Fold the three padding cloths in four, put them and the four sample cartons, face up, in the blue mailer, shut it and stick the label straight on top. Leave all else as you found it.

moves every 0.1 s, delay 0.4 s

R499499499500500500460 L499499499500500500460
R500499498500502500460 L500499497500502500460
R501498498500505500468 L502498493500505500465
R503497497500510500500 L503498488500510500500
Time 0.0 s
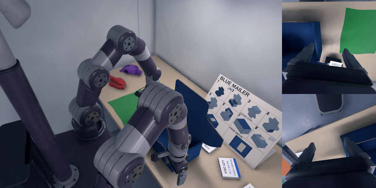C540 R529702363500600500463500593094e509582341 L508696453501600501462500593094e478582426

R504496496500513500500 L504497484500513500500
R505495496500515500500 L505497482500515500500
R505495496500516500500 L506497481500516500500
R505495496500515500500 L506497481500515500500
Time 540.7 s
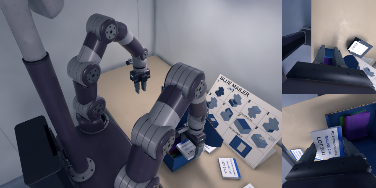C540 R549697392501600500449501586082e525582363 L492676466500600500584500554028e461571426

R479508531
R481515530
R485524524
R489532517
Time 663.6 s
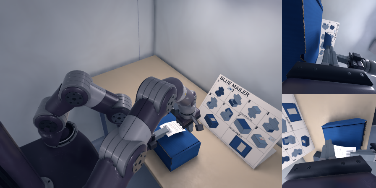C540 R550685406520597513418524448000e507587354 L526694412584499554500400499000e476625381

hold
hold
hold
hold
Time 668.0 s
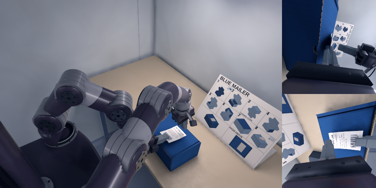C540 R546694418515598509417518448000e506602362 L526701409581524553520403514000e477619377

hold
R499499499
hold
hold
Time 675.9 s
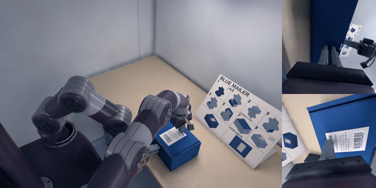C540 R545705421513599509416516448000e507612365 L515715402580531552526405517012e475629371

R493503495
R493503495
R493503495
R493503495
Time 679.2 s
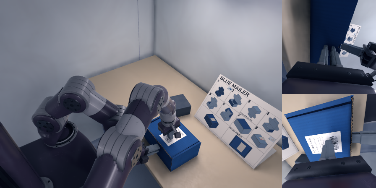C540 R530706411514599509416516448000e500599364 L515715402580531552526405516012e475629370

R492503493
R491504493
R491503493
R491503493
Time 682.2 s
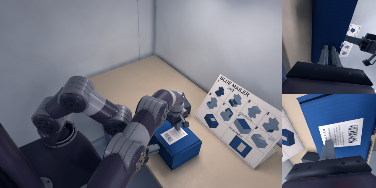C540 R540705425513599509416516449000e504614367 L515715402580531552526405517012e475629371

R490504493
R490504493
R490505492
R490505492
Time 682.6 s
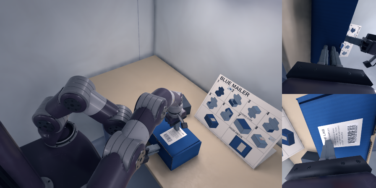C540 R539705424514599509416517449000e503611367 L515715402580531552526405517012e475629371

R489505491
R489505492
R489505492
R489505492
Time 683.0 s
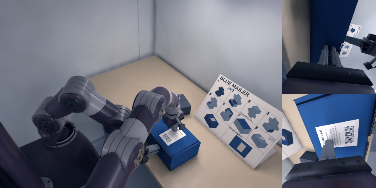C540 R536705423515598510416518449000e502608367 L515715402580531552526405516012e475629370

R489505491
R489505491
R490505492
R490505492
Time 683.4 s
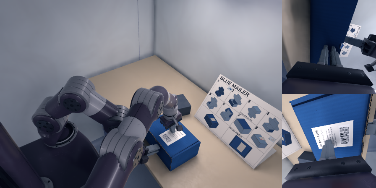C540 R533705421515598510416518449000e501606366 L514715402580531552526405516012e475629370

R489505492
R489505491
R489505491
R489505491
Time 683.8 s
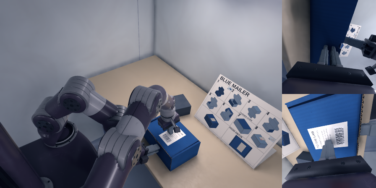C540 R530705419515598510416518449000e499603366 L514715402580531552526405516012e475629370

R489505492
R489505492
R489505492
R489506491
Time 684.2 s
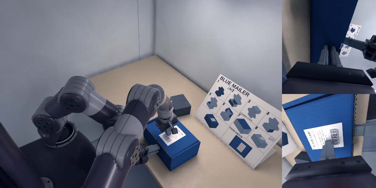C540 R527705417515598510416518449000e498601366 L514715402580531552526405516012e475629370

R489505491
R490505492
R492505493
hold
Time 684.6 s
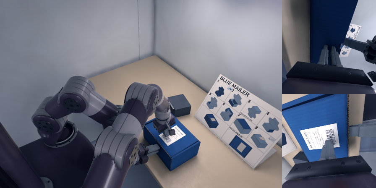C540 R525706415515598510416518449000e497599365 L514715402580531552526405516012e475629370

hold
hold
R500498498
R502496497497500503500
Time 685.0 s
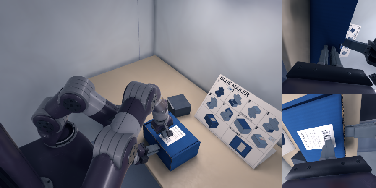C540 R522706414515598510416518449000e495598365 L514715402580531552526405516012e475629370

R511495499
R519496500
R523497502
R523498502
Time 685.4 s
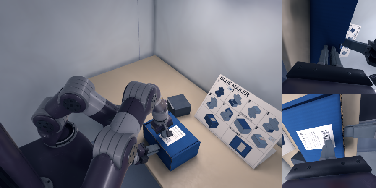C540 R522706413514599509416517449000e496598365 L515715402580530552526405516012e475629370

R523499502
R523500501
R523500501
R522500502
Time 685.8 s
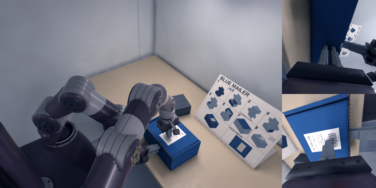C540 R530704414512599507416514448000e500600364 L515715402580531552526405517012e475629371

R516503502
R509506501
R504504500
hold
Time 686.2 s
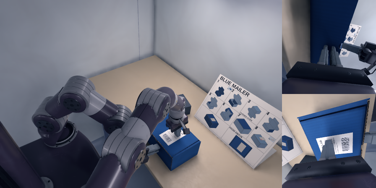C540 R540704414512599507416514448000e506605363 L515715402580531552526405517012e475629370

hold
hold
R500503499
R501502500500500499500
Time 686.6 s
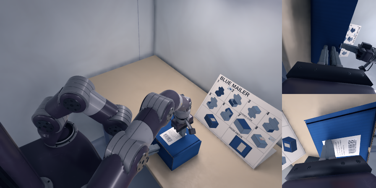C540 R545705415512599507416514448000e508609363 L515715402580531552526405517012e475629370

R502501501
R500501500501500499500
R498501498
R495502496500500499500
R492502494
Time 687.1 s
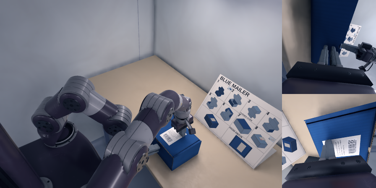C540 R545705415512599507416514448000e508609363 L515715402580531552526405517012e475629371

R490503493
R491503493
R491504493
R491504493
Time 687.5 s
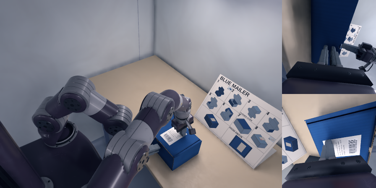C540 R546705415513599509416516448000e508607363 L515715402580531552526405517012e475629371

R490504493
R489504493
R489505492
R490505492
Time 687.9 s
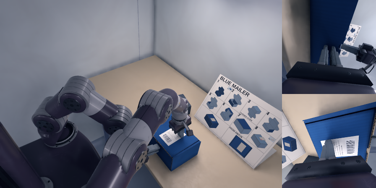C540 R543705414514599509416517448000e507605363 L515715402580531552526405517012e475629370

R489505492
R489505492
R489505492
R489505492
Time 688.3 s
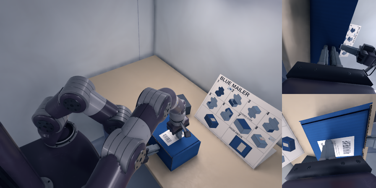C540 R540705412514599509416517448000e506602362 L515715402580531552526405517012e475629370

R489505492
R489505492
R489505492
R489505491
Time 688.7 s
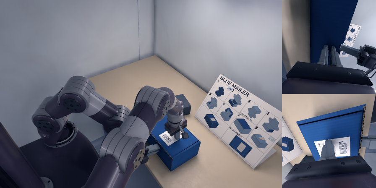C540 R538705411514599509416517448000e504600362 L514715402580531552526405517012e475629370

R489505491
R489505492
R488505492
R488505491
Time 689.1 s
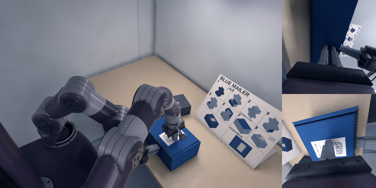C540 R535705409514599509416517448000e503599362 L514715402580531552526405516012e475629370

R489505492
R489505492
R489505491
R490505491
